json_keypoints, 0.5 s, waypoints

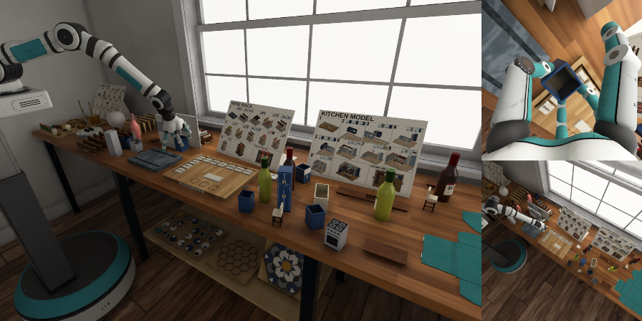R 552 -484 127, 35 10 -93, 2 -99 -10, 49, tips 0 -33 147, 89 -29 145, 19 26 146, -19 26 146, -97 -32 142. Base. Camera -224 -1511 614, 69 57 -45, 61 -79 -6
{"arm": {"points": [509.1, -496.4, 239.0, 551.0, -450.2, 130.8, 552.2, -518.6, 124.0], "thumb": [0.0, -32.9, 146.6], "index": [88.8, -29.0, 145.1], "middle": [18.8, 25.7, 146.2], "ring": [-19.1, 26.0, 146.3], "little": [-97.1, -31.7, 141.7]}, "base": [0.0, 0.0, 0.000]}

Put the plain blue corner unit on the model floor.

{"arm": {"points": [509.0, -495.3, 239.7, 551.0, -456.8, 130.8, 552.0, -510.2, 125.5], "thumb": [0.0, -17.9, 140.4], "index": [89.2, -29.1, 145.1], "middle": [17.8, 13.7, 142.2], "ring": [-17.5, 13.7, 141.5], "little": [-97.1, -31.7, 141.8]}, "base": [-0.6, -37.7, 0.042]}
